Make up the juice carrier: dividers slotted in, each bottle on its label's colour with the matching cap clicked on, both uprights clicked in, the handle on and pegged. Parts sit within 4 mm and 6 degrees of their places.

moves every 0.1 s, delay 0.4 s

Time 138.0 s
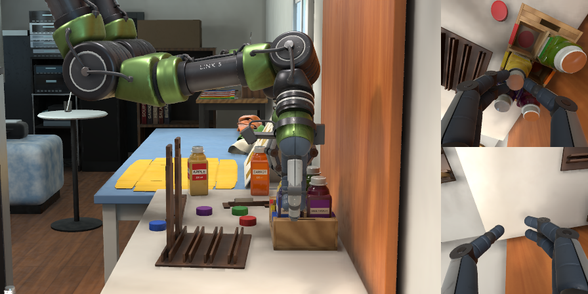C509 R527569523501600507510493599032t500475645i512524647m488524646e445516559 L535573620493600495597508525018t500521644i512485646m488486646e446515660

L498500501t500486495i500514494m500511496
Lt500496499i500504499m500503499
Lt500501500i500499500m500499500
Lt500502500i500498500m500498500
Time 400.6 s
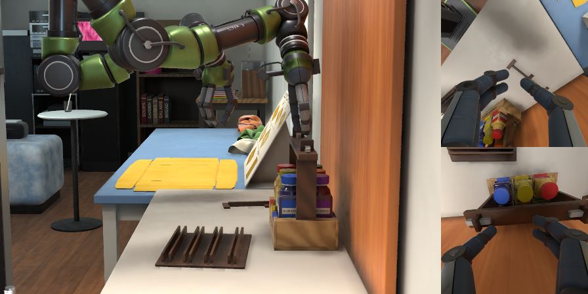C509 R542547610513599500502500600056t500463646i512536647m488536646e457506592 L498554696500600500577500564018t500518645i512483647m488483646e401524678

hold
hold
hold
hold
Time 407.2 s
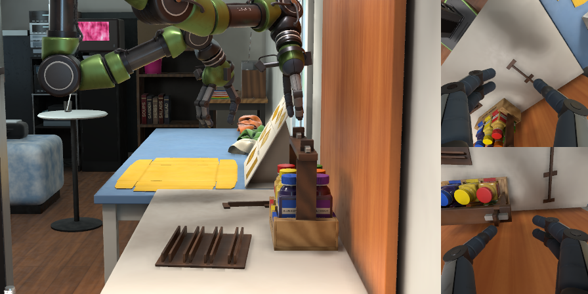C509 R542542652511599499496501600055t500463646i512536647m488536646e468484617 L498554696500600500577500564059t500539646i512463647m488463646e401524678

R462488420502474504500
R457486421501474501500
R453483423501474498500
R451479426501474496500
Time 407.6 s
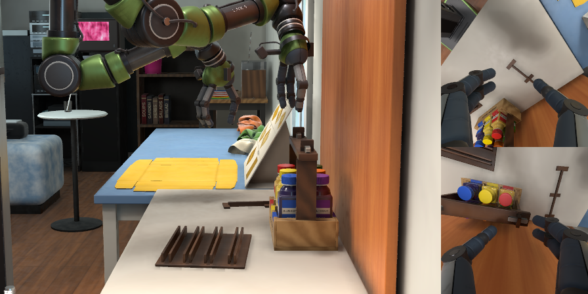C509 R537537635499600504470496595056t500463646i512536647m488536646e461499604 L498554696500600500577500564059t500539646i512463647m488463646e401524678

R449475429500474495500
R450471434499476495500
R454469440498478496500
R463472452496483499500
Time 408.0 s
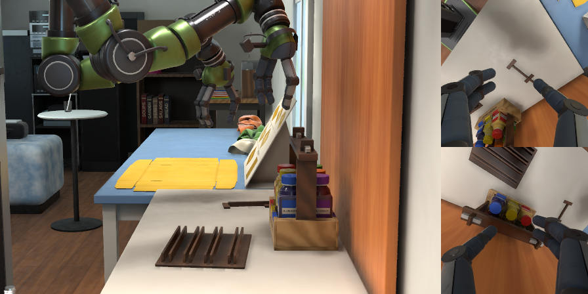C509 R524533612499600505445495583056t500463646i512536647m488536646e445514588 L498554696500600500577500564059t500539646i512463647m488463646e401524678

R474478466494489501500
R485486480
hold
R496497496498499501500
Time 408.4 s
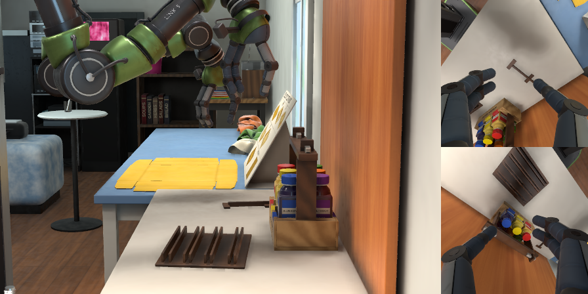C509 R510524593502600505426498568056t500463646i512536647m488536646e432520578 L497554696500600500577500564059t500539646i512463647m488463646e401524678

hold
hold
hold
hold
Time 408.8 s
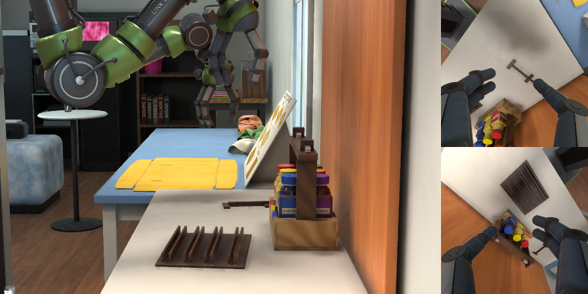C509 R507521588500600500423500564056t500463646i512536647m488536646e430521577 L498554696500600500577500564059t500539646i512463647m488463646e402524678

hold
hold
hold
hold
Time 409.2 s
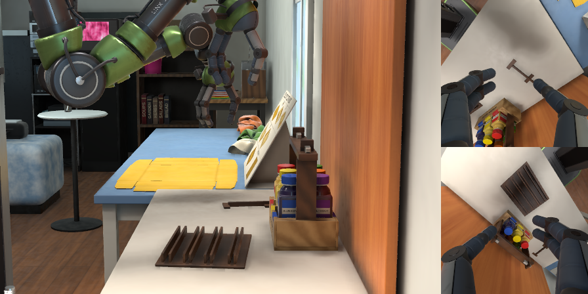C509 R506521587500600500423500564056t500463646i512536647m488536646e430521577 L498554696500600500577500564059t500539646i512463647m488463646e401524678

hold
hold
hold
hold
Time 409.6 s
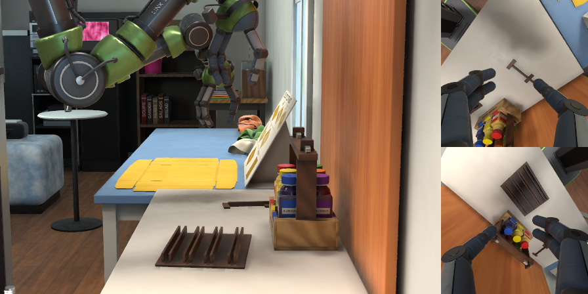C509 R506521587500600500423500564056t500463646i512536647m488536646e430521577 L498554696500600500577500564059t500539646i512463647m488463646e402524678

done
